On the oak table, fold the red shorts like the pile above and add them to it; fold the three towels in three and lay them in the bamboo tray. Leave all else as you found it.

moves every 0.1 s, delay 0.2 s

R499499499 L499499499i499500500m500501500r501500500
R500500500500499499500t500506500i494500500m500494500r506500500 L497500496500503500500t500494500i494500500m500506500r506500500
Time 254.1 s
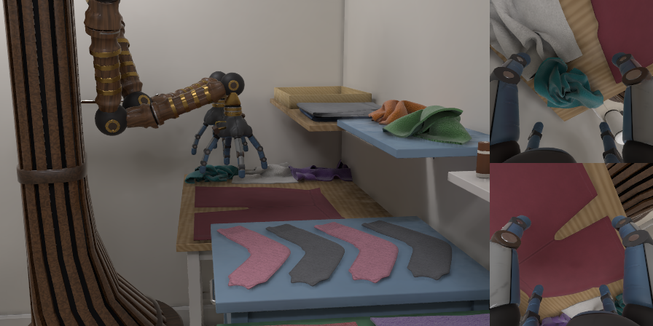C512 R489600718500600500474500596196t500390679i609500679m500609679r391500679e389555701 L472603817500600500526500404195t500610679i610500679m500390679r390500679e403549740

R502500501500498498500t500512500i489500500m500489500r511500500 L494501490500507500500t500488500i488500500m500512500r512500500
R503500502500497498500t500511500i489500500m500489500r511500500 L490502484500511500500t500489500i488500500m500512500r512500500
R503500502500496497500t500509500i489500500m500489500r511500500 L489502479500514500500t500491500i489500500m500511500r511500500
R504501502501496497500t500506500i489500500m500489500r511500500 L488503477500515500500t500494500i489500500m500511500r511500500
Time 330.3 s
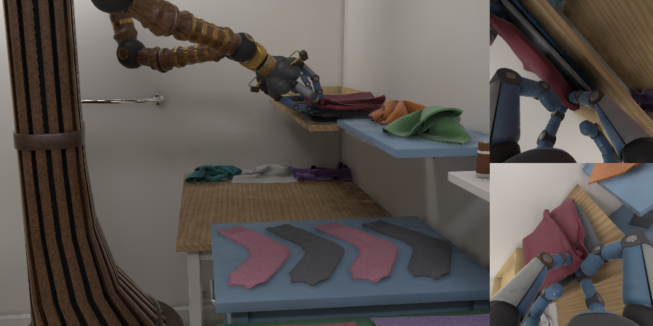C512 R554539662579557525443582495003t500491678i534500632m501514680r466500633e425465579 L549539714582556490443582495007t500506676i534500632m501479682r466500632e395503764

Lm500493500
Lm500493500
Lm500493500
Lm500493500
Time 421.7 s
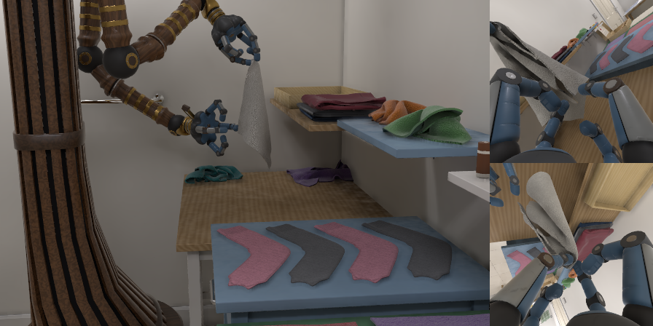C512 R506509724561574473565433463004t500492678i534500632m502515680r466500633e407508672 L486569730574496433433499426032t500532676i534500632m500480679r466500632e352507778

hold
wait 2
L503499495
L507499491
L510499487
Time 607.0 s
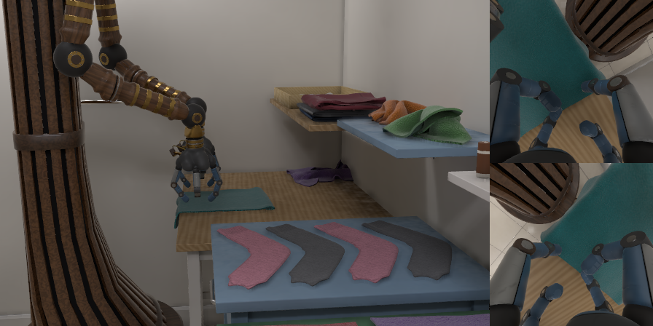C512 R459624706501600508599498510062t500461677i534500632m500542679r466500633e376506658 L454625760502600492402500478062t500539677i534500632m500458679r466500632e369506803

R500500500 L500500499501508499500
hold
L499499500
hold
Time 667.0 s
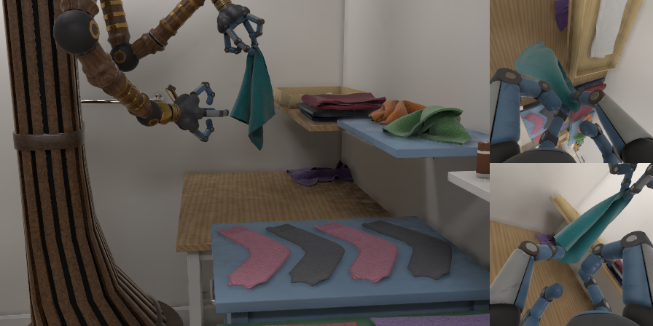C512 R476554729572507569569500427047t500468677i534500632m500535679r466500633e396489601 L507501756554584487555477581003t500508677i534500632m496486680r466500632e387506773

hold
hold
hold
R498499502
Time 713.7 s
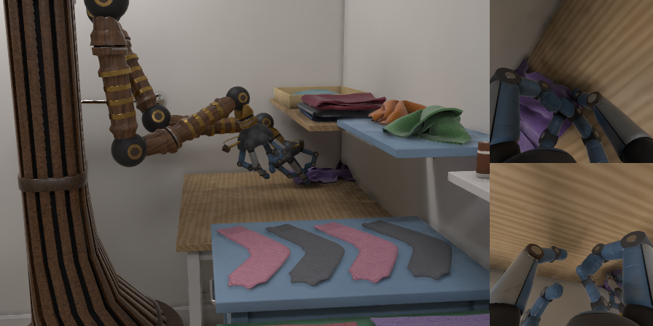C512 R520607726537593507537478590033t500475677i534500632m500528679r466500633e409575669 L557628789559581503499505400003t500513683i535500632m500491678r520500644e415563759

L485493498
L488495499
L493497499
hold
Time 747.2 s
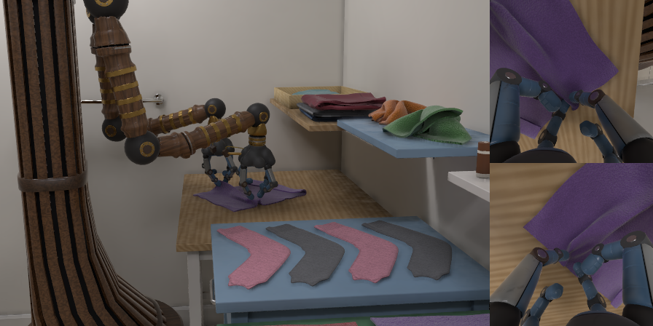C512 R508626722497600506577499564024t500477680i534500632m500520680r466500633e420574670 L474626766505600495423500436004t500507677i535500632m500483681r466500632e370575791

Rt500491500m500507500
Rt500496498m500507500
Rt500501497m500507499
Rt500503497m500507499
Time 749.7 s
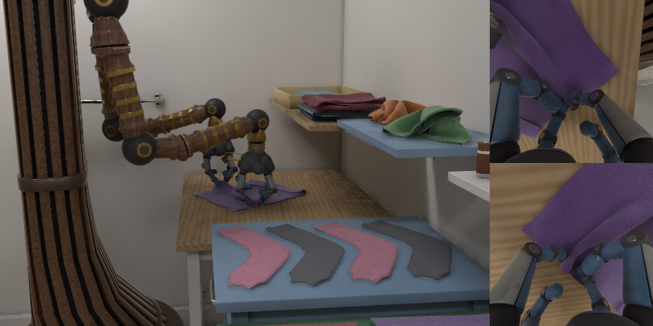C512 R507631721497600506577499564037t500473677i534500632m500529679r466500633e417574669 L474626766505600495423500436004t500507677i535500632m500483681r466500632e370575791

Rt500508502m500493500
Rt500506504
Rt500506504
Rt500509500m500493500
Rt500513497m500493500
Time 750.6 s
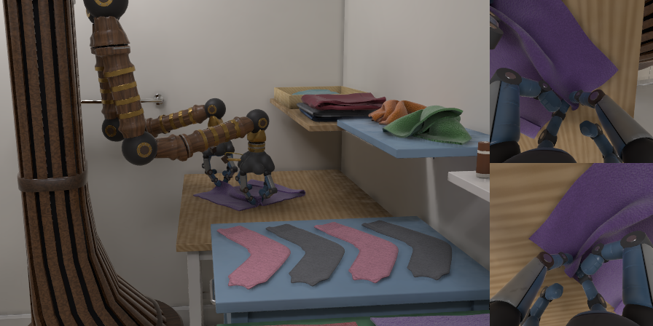C512 R508631721497600506577499564006t500492677i534500632m500518680r466500633e418574669 L474626766505600495423500436004t500507677i535500632m500483681r466500632e371575791

Rm500491497
Rm500489496
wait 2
R498497499 L499496500500500499500
R498492499500501500500 L499493500500501499500
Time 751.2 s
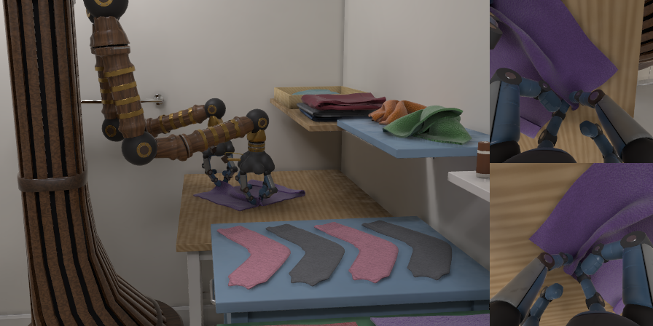C512 R508631721497600506577498564004t500491678i534500632m500515681r466500633e417574669 L474626766505600495423500436004t500507677i535500632m500483681r466500632e370575791

R498488500500502499500 L499490501501502499500
R498485500501502499500 L500489501501502499500
R498483500501502499500 L500488501501502499500
R498482500501502499500 L500487501501502499500
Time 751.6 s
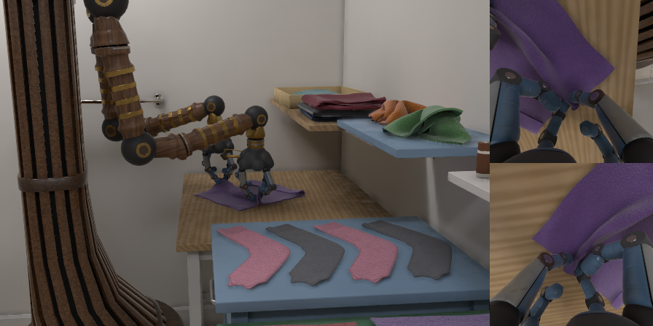C512 R507626721498600507578497562005t500491678i534500632m500515681r466500633e417574669 L474622767506600496421502438004t500507677i535500632m500483681r466500632e370575791

R498482501501502499500 L499487501501502499500
R498483501501503499500 L499487501501502498500e502499502
R498484500 L500487501501502498500e502499502
R498484500501502499500 L500488501501502499500
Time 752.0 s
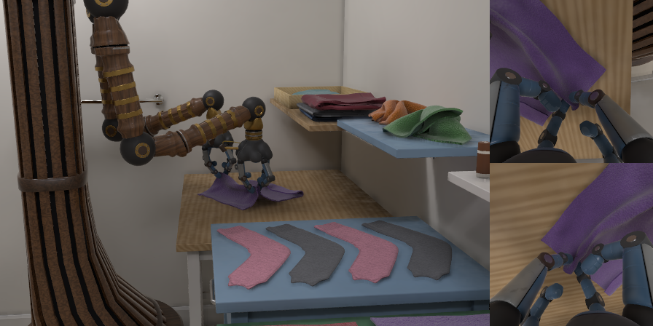C512 R507618721500600509580495559005t500491678i534500632m501515681r466500633e416574669 L474617767508600497420505441004t500507677i535500632m500483681r466500632e371575791

R498486500501502499500 L499490501501502499500
R498489500 L499492501
R499493500500501500500 L499495501500501500500
hold
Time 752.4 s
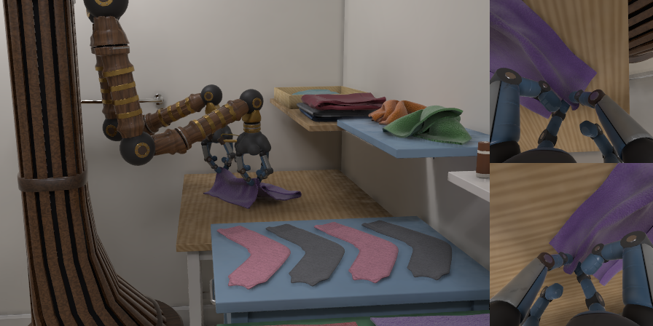C512 R506613721502600510582493558005t500491678i534500632m501515681r466500633e416574669 L475612768510600498418507443004t500507677i535500632m500483681r466500632e371575791

hold
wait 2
R499497500 L499497500
R499494500e501495500 L499494500e501495499
R499490500e500489500 L499490500e501489499
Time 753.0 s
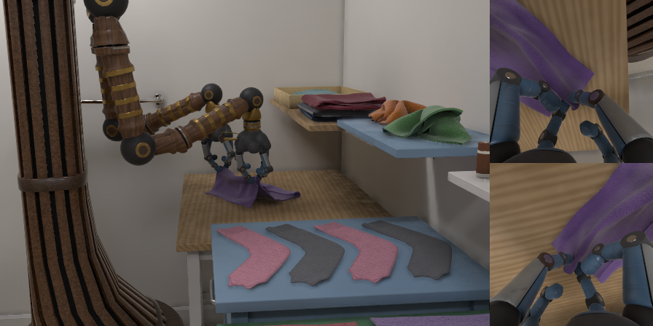C512 R506612721502600510582493557005t500491678i534500632m501515681r466500633e417574669 L475612768509600497418506443004t500507677i535500632m500483681r466500632e371575790

R499486499e500485500 L499486499e501485499
R499482499e501482500 L499482499e501482499
R499478500e501480500 L499479500e501480498
R499475500e502479500 L499476500e501479497
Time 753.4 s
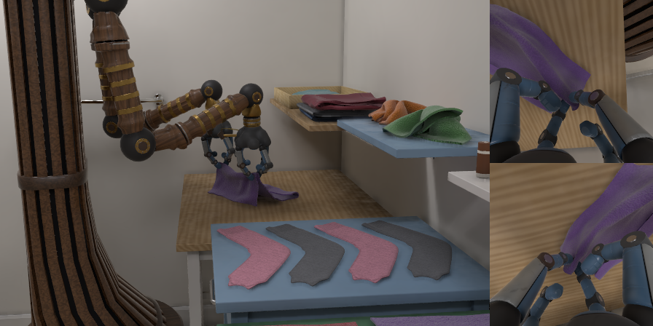C512 R506607721502600510582493557005t500491678i534500632m501515681r466500633e416568669 L475607768509600497418506443004t500507677i535500632m500483681r466500632e371569791

R499474500e503479500 L499474500e502480496
R499476500e503479500 L499475500e502480496
R499479500e502479500 L499478500e501480498
R500479499e501479500 L499480500e501480499
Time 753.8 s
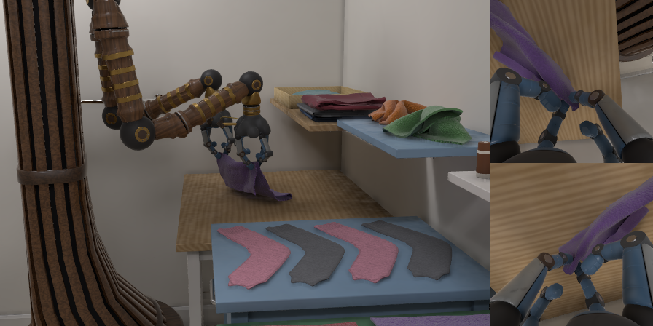C512 R506596721502600510582493557005t500491678i534500632m501515681r466500633e417559669 L475596768509600497418506443004t500507677i535500632m500483681r466500632e372560790

R499479499e501479500 L499480500e501480498
R499478500e501479500 L499478500e501480498
R499479500e501479500 L499479500e501479499
R499479500e501479500 L499479499e501479499
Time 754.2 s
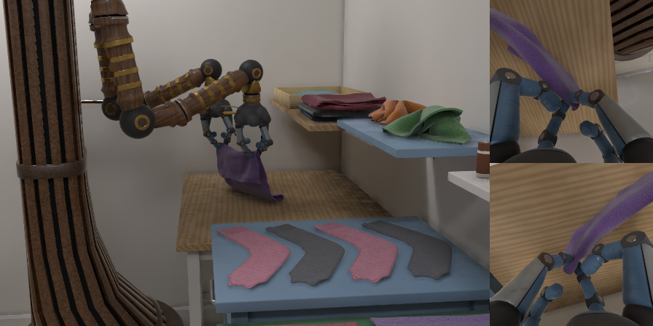C512 R506587721502600510582493557005t500491678i534500632m501515681r466500633e417550669 L475587768509600497418506443004t500507677i535500632m500483681r466500632e372551790

R499478500e501479500 L499478500e501479498
R499479500e501479500 L499479500e501479498
R499478499e501479500 L499478500e501479498
R499479499e501479500 L499479500e501479498
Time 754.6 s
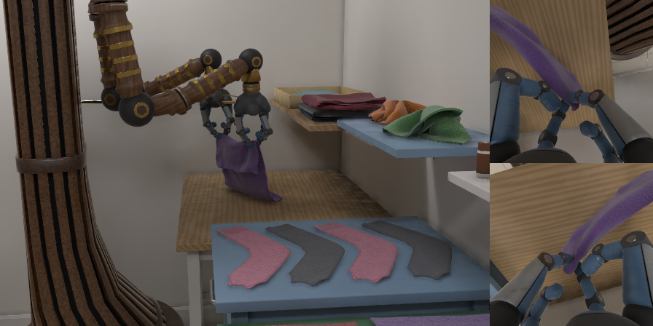C512 R506579722502600510582493557005t500491678i534500632m501515681r466500633e417543669 L475579768509600497418506443004t500507677i535500632m500483681r466500632e372544790

R499478500e502479500 L499478499e501479498
R499479500e501479500 L499479499e501479498
R499478500e501479500 L499478500e501479498
R499479500e501479500 L499479500e501479499
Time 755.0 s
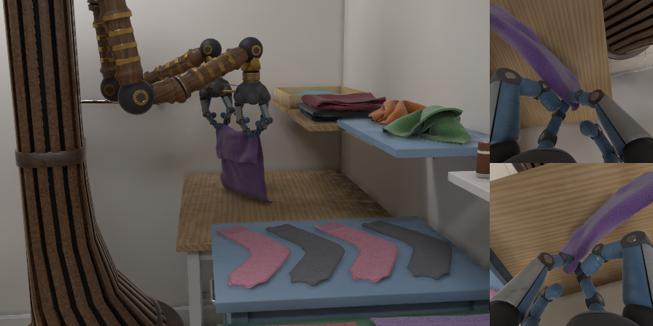C512 R506569721502600510582493557005t500491678i534500632m501515681r466500633e417531669 L475568768509600497418506443004t500507677i535500632m500483681r466500632e372532790

R499479499e501479500 L499479500e501479499
R499478499e501479500 L499479500e501479498
R499478500e502479500 L499478500e501479498
R499479500e502479500 L499479499e501479498
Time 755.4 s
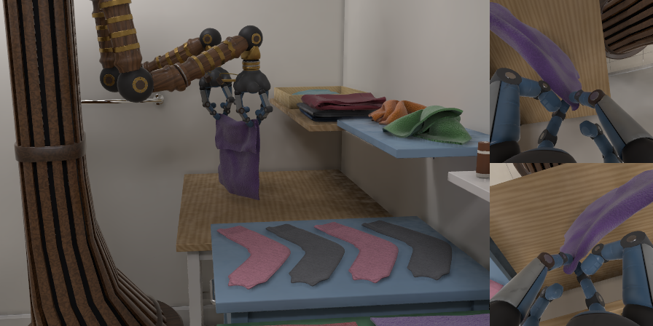C512 R506560721502600510582493557005t500491678i534500632m501515681r466500633e417522669 L475559768509600497418506443004t500507677i535500632m500483681r466500632e372523790

R499478500e502479500 L499479499e501479498
R499478500e502479500 L499478500e501479498
R499478500e501479500 L499478500e501479498
R499479499e501479500 L498479500e500479498
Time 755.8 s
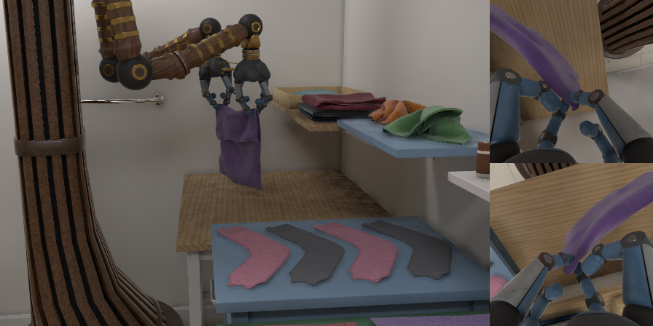C512 R506550722502600510582493557004t500491678i534500632m501515681r466500633e417513669 L475550768509600497418506443004t500507677i535500632m500483681r466500632e372514790

R499479499e501479500 L498479499e500479498
R499479500e501479500 L499478500e501479498
R499480500e501479500 L499480500e501479499
R499484500e500479500 L499484500e500479501
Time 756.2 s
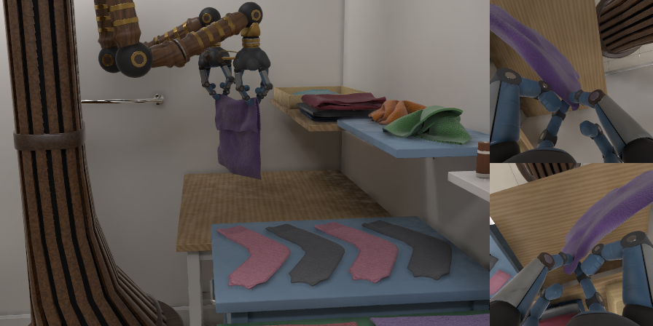C512 R506541721502600510582493557004t500491678i534500632m501515681r466500633e417503669 L475541768509600497418506443004t500507677i535500632m500483681r466500632e372504790

R499488500e500485500 L499489500e500484500
R499492500e501492500 L499492499e500492499
Le501498498
hold
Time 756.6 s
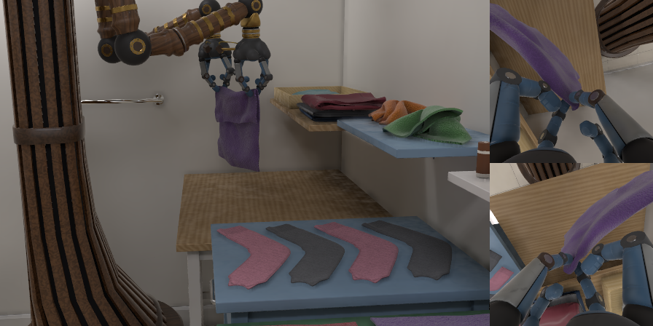C512 R506535722502600510582493557004t500491678i534500632m501515681r466500633e416497669 L475535768509600497418506443004t500507677i535500632m500483681r466500632e371497791

R499498499
hold
hold
L498499500
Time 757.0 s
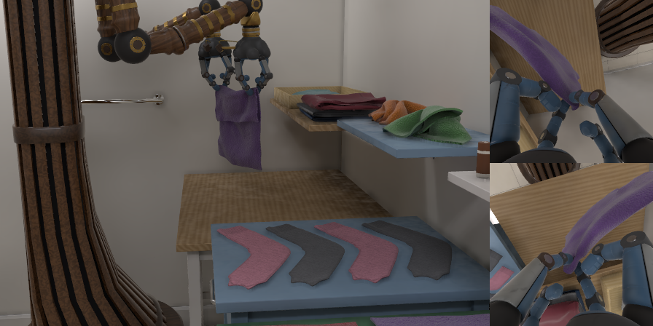C512 R506535721502600510582493557004t500491678i534500632m501515681r466500633e416497669 L475535768509600497418506443004t500507677i535500632m500483681r466500632e371497791

hold
hold
hold
hold
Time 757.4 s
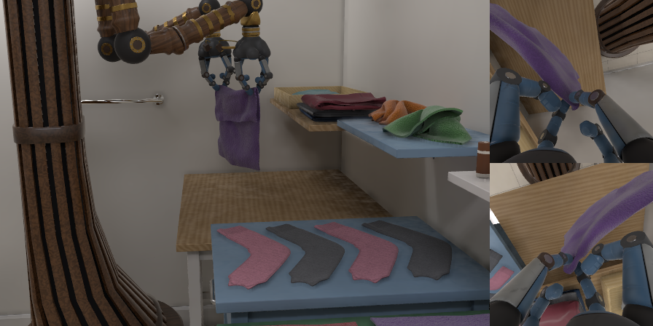C512 R506535721502600510582493557004t500491678i534500632m501515681r466500633e416497669 L475535768509600497418506443004t500507677i535500632m500483681r466500632e371497791

hold
hold
hold
L499499500
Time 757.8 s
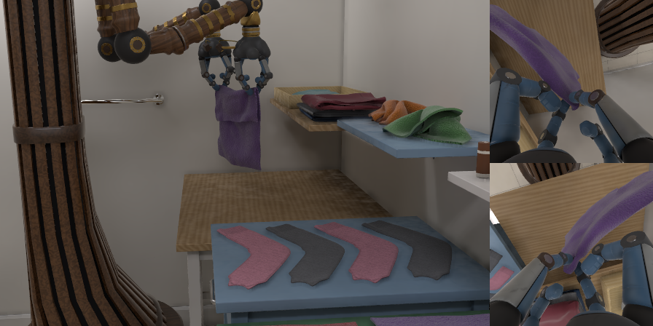C512 R506535721502600510582493557004t500491678i534500632m501515681r466500633e416497669 L475535768509600497418506443004t500507677i535500632m500483681r466500632e371497791

R498498500500501499500 L500498501501501499500
R498496501501502498500 L500496502501502498500
R498494502502502498500 L501493505501503498500
R498491503502503498500 L503491507502503497500
R499489504502504497500 L505490509502504496500
R499487505502504495500 L506488510503504496500
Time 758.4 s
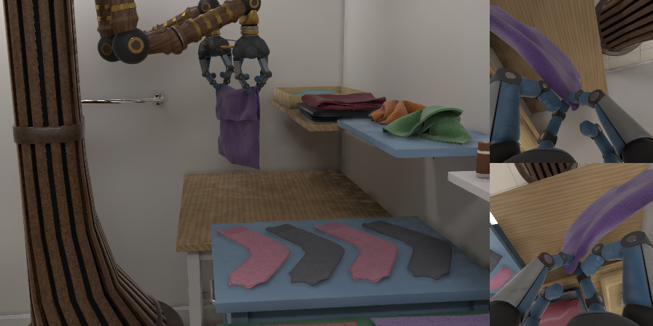C512 R506533722504599511583490554004t500491678i534500632m501515681r466500633e415497669 L476533770512599499416509446004t500507677i535500632m500483681r466500632e371497791

R498485506503505495500 L507486512503505495500
R497484507503506495500 L507484513503506495500
R498484508503506494500 L507483514503506494500
R498484508503506494500 L508483513503506494500
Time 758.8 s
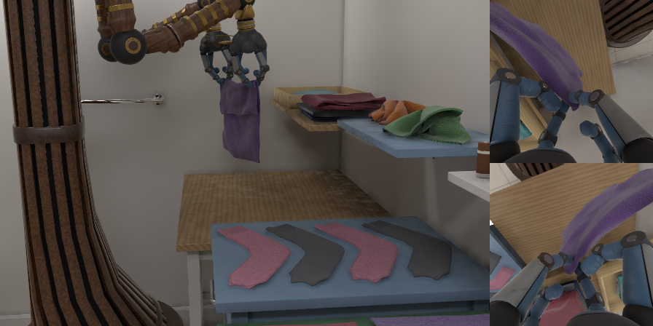C512 R506527725512598514586483548004t500491678i534500632m501515681r466500633e412497669 L479527775518598501413517453004t500507677i535500632m499483682r466500632e371497791

R498483508503506494500 L508484514503505494500
R498482509503506494500 L509483514503505494500
R498483509503505495500 L508483514503505494500
R499484509502504495500 L508483513503505494500
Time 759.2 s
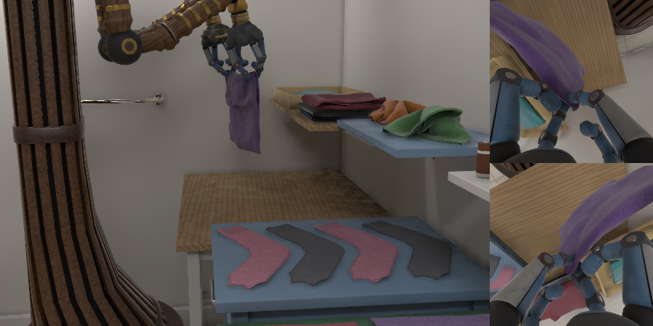C512 R506520729522596517588473539004t500491678i534500632m501515681r466500633e409497669 L484520781527596503411526461004t500507676i535500632m499483682r466500632e372497791

R499483509502504495500 L508484513502505495500
R499483509502505495500 L508484512502504495500
R500483510502505495500 L508483513502504495500
R500483511501504495500 L508482514502504495500
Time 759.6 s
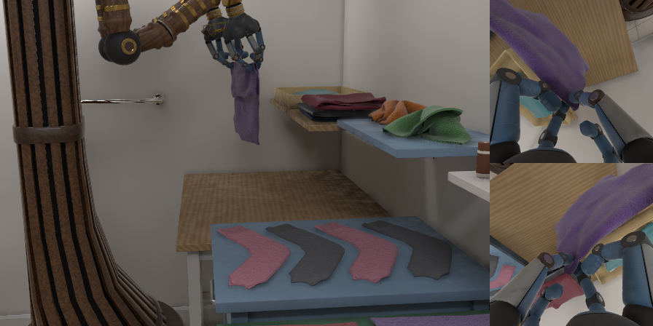C512 R506513733530594518588465531004t500491678i534500632m502515681r466500633e409497669 L488513787534594504411534469004t500506676i535500632m499483682r466500632e373497789

R499482511501504495500m498490495 L508482514502504495500
R500480511502505495500 L508481513502504494500
R500480512502505495500 L509481515502504494500
R500481513501504495500 L509480515501504495500
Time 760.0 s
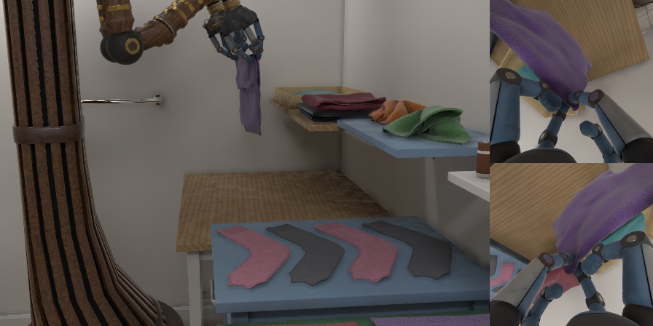C512 R507505738538591518588458524004t500491678i534500632m502515681r466500633e412497671 L493505793541591503412541476003t500506676i535500632m498483682r466500632e376498784

R501480512501504495500 L509480514501504495500
R502480512501503495500 L509481514502504495500e520497475
R502481513501503495500 L509481514502503495500
R503480512501503495500 L509480513502503495500
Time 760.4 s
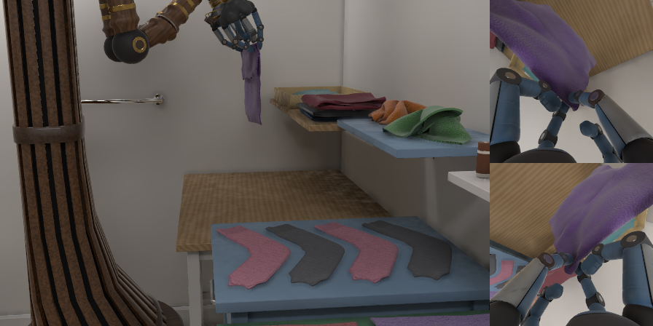C512 R508496744546587516586452518004t500491678i534500632m502515681r466500633e416496673 L497497800548587502414548483003t500506676i535500632m498483682r466500632e384497775

R503481511501503495500 L509480513502502495500
R503481511501503495500 L509481512501502495500
R504481511501502495500 L508481512501502494500
R505480511501502495500 L508481512501501494500
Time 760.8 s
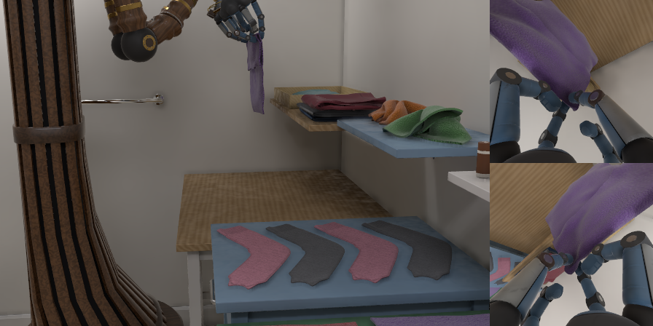C512 R510488749553584515583445513004t500492678i534500632m502515681r466500633e422495677 L502488806554584501417554487003t500506676i535500632m498483682r466500632e394494766

R505480511501502494500 L509480511501501495500
R505480511501502494500 L510479511501502495500
R506480511501501495500 L510480511501502494500
R507480511501501495500 L510481511501501494500e522491492
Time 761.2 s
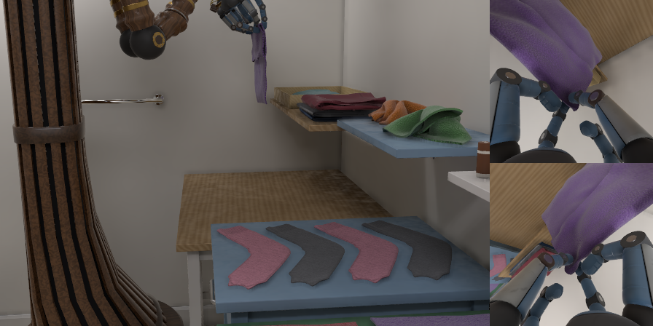C512 R513480754560579514578439510004t500492678i534500632m502515681r466500633e428493680 L507480812561580500421560490003t500506676i535500632m498483682r466500632e403491763

R508481510501501495500 L510482511501500495500
R508483509501501495500 L510483509501501495500
R508486507501501496500e515494505 L510485507501501496500
R509488506500501496500 L510488507501500496500
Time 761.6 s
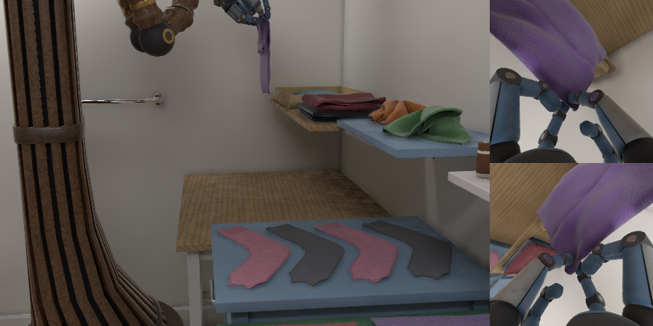C512 R517471759565574514574433508004t500492678i534500632m502515681r466500633e434491684 L512472817567575499426566492003t500506676i535500632m498483682r466500632e412487760

R510490505500500496500 L511490505501500496500
R511492505501500497500 L512492504500499497500
R513493504501500497500 L513493504500499497500
R514493504 L513494504501500497500
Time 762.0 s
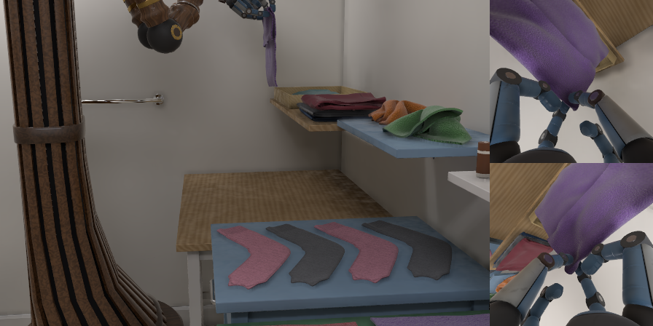C512 R522467763570571513570429507004t500492678i534500632m502516681r466500633e439489686 L518467820570571499429570494003t500506676i535500632m498483682r466500632e418485760

R514494503500500498500 L514493504501500497500
R514494503501500497500 L514494504500500497500
R512495503 L512495503
R509496502500499498500 L509495502501500498500e510493497
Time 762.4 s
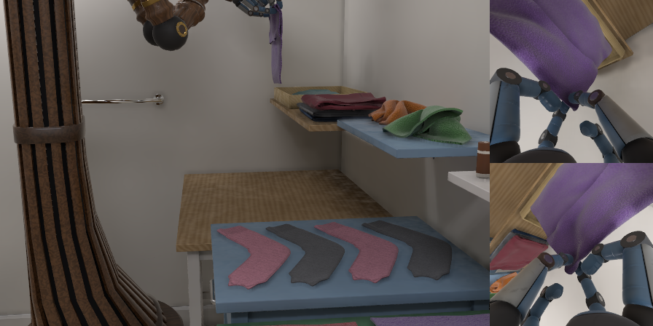C512 R529464765572568513568427507004t500492678i534500632m502516681r466500633e443487687 L525465822573569499431573494003t500505676i535500632m498483682r466500632e423482760

R506496501 L506497501
R503497500 L503497500
R501498500 L501498500500499499500
hold
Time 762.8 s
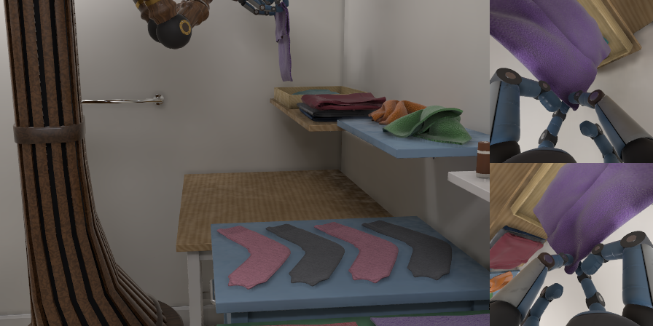C512 R533463766573567514567426507004t500492678i534500632m502516681r466500633e445486688 L529464823574567499433574494003t500505676i535500632m498483682r466500632e426480759

L499499499
hold
hold
hold
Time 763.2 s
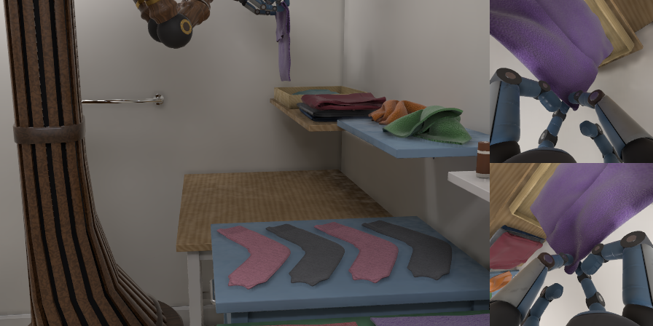C512 R534462766573567514566426507004t500492678i534500632m502516681r466500633e445486688 L529463823574567500433574493003t500505676i535500632m498483682r466500632e426480759

R498499498 L498499498
hold
hold
hold
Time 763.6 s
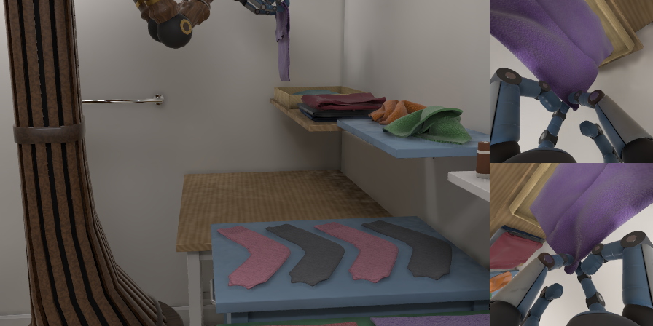C512 R534462766573567514566426507004t500492678i534500632m502516681r466500633e445486688 L529463823574567500433574493003t500505676i535500632m498483682r466500632e425480759

hold
hold
hold
hold
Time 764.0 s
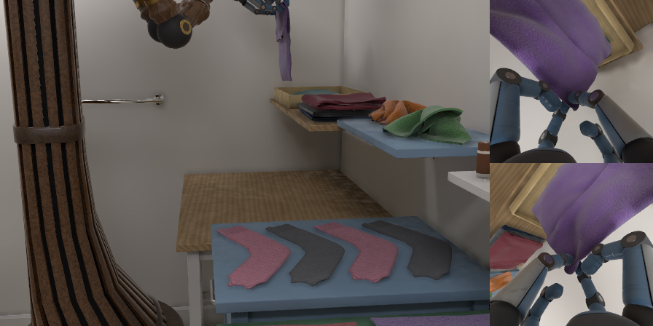C512 R533462766573567514566426507004t500492677i534500632m502516681r466500633e445486688 L529463823574567500433574493003t500505676i535500632m498483682r466500632e425480759

hold
hold
hold
hold
